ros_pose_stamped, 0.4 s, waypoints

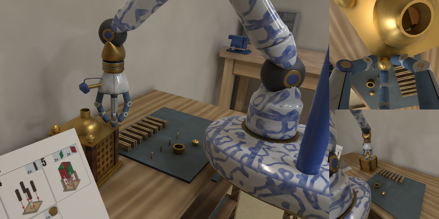R 464 212 168, 0 -1 -100, 68 -73 1, 28, tips 0 -22 147, 19 12 146, -19 11 147. Base. Camera -58 820 542, 46 -80 -39, -85 -52 6
pose: {position: {x: 0.4637, y: 0.2122, z: 0.1678}, orientation: {x: 0.930, y: 0.367, z: 0.000, w: 0.005}}
gripper: {position: 0.0279}
thumb: {thumb_x: 0.0000, thumb_y: -0.0222, thumb_z: 0.1465}
index: {index_x: 0.0186, index_y: 0.0116, index_z: 0.1464}
middle: {middle_x: -0.0186, middle_y: 0.0112, middle_z: 0.1467}
base: {forward: 0.0000, left: 0.0000, turn_left: 0.000}

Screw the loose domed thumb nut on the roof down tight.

pose: {position: {x: 0.4638, y: 0.2117, z: 0.1674}, orientation: {x: 0.651, y: 0.759, z: -0.004, w: 0.002}}
gripper: {position: 0.0287}
thumb: {thumb_x: 0.0000, thumb_y: -0.0218, thumb_z: 0.1463}
index: {index_x: 0.0194, index_y: 0.0117, index_z: 0.1465}
middle: {middle_x: -0.0197, middle_y: 0.0112, middle_z: 0.1468}
base: {forward: -0.0001, left: 0.0000, turn_left: 0.000}
